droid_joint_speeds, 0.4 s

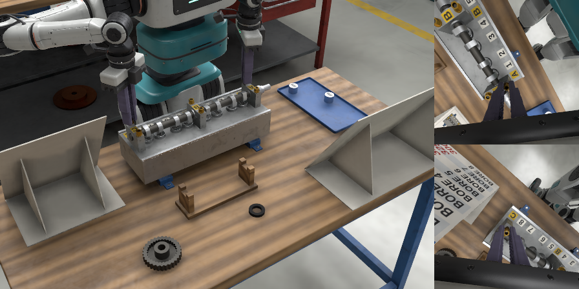R joints 106 91 -94 135 -82 98 -160, 291 -358 174, 1 1 -100, -41 91 0, 12. L joints 94 18 -85 115 97 -94 159, 329 21 171, 0 0 -100, -88 48 0, 12. Torso joints 376. Base. Camera 1321 -901 995, -61 49 -62, 63 78 0

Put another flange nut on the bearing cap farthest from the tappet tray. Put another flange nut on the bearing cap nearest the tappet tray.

[0.00, 0.02, 0.01, 0.04, 0.01, 0.01, 0.02, 1.00, 0.00, 0.00, 0.00, 0.01, 0.00, 0.00, 0.00, 1.00, 0.000, 0.000, 0.000, 0.000]
